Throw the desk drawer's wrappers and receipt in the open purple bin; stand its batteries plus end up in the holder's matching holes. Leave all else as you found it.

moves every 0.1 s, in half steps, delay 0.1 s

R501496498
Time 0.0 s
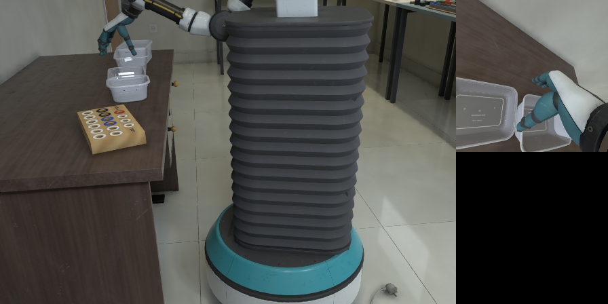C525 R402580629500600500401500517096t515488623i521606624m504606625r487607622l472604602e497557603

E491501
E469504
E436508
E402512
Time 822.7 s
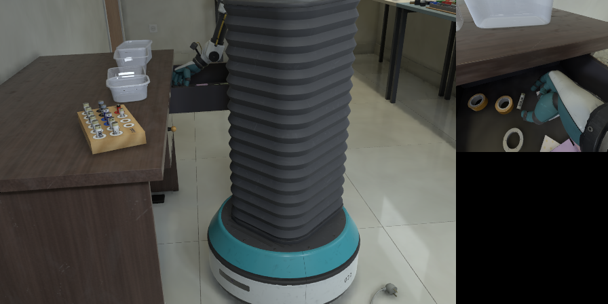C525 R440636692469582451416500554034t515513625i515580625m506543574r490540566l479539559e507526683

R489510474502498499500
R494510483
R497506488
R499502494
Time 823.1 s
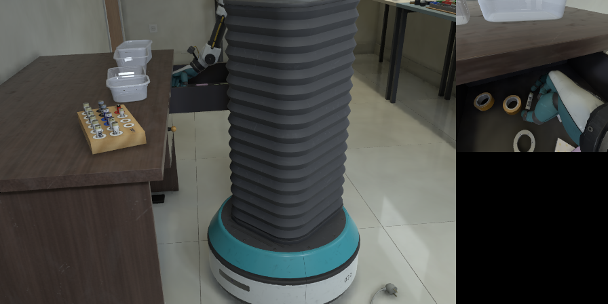C525 R439638689469582452415500553034t516513625i515580625m506543574r490540566l479539559e507528681

hold
hold
Rt499506500i500495500
hold
hold
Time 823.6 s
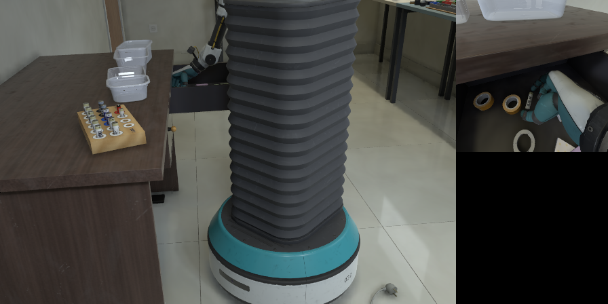C525 R439638689470582451415500553031t517515625i515578625m506543574r490540566l479539559e507529681

Rt498505500i499495500
hold
Rt498505500
Rt498505500i500495500
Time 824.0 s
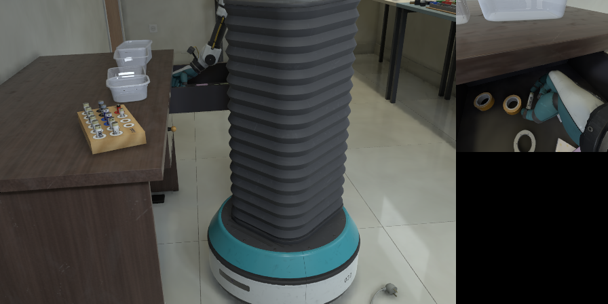C525 R439638689469582452415500553028t517517625i515577625m506543574r490540566l479539559e506529681

Rt498506499
Ri500495500
Rt498503499i500498499
Rt499506499i501494499m500500499r500500499l500500499
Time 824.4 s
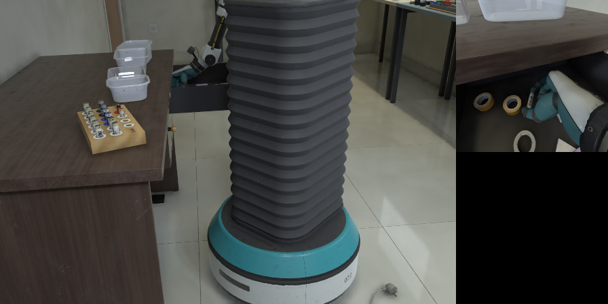C525 R439638689469582452415499553025t517520624i515576625m506543574r490540566l479539559e506529681

Rt499510498i501489498m500500497r500500497l500500497
Rt499512498i501487498l501500497
Rm500500497r500500497
Rt499509499m500500497r500500497l501501498
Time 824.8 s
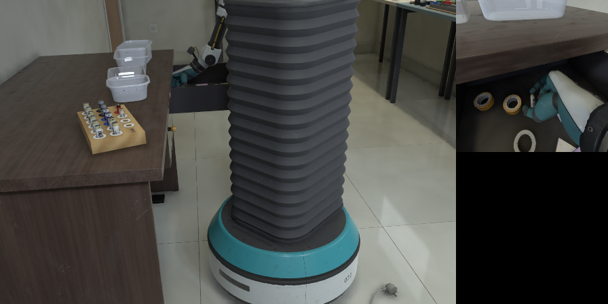C525 R439638689469582451415500553009t518529623i516564623m506543570r490540562l479539556e507529681

Rt498506499i500496500m500500497l500500498
Rt498506499i500496500m500500497r500500497l500500498
Rt498506499i500496500m500500497l500500498
Rt499505499i500495499m500500497r500501497l500501498
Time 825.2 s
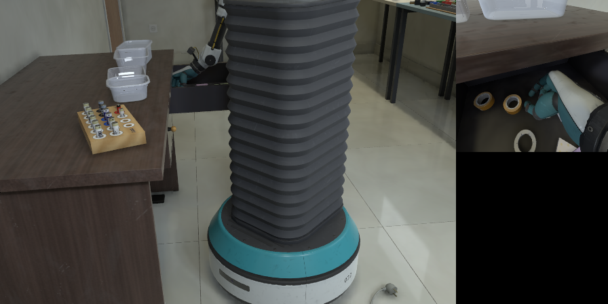C525 R439638689469582452415500553001t517536622i517560623m506543566r490540559l479540553e507529681

Rt499504499i500496499m500500497l500501498
Rt499504499i500496499m500501498r500501498
Rt499503500r500501498l500501499
Ri500498500m500501499l500501499
Rt499502500i500498500m500501499r499501499l500501499
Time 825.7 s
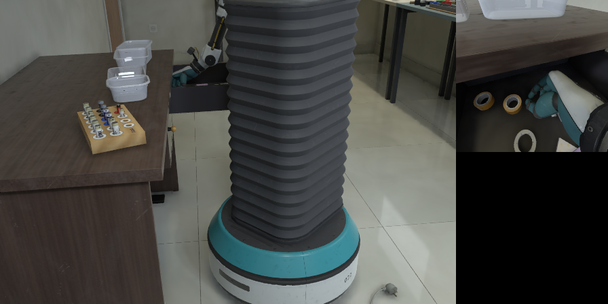C525 R439639689469582452415500553000t517540622i517556623m507544563r490542556l478541551e507529680

Rt499503500i500497500r499502499
hold
Rt499503499i500497499r500501500
Rt499504499i500496499
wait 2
Ri501496499
Rt500504499
hold
Ri500496499
Rt499505499i500495499
hold
Ri501495498
R500494496t499503499i500497499m500500501r500499501l500500501
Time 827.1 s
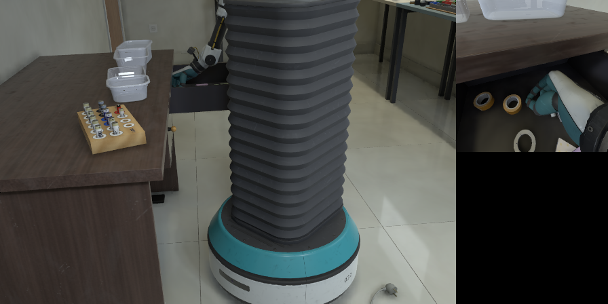C525 R439638689469582452415500553000t517542623i517553624m507545563r490543556l478542551e507529681

R502492499t499494500i500505500m500498504r500498504l501498503
R505486502t499485501i499513501m500497507r500498507l501497505
R510480507t499483502i499515502m500499506r500498508l500499504
R517474512m500500504l500499503
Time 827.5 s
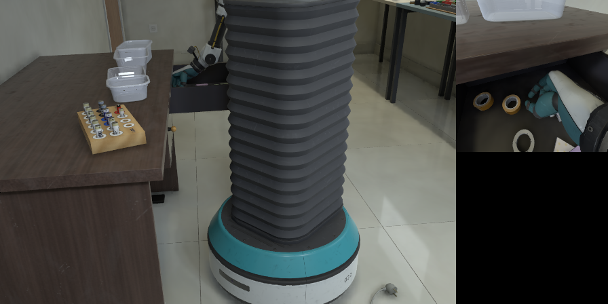C525 R440636691469582452415500553012t515527624i516567625m507543569r490540564l478540556e507527682

R524470520m500500502r500500502
R536466526m500500502r500500501l501500502
R548464533m500500502r500500501l501500502
R552468533m500500502
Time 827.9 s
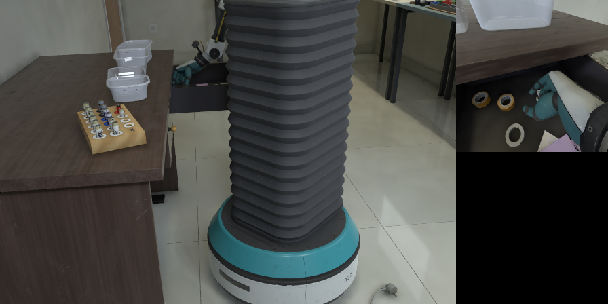C525 R446632696469582452415500553017t515524625i516569626m507543572r490540566l479539558e509521686

R548474529m500500502l500500502
R532482517m500501502
hold
hold
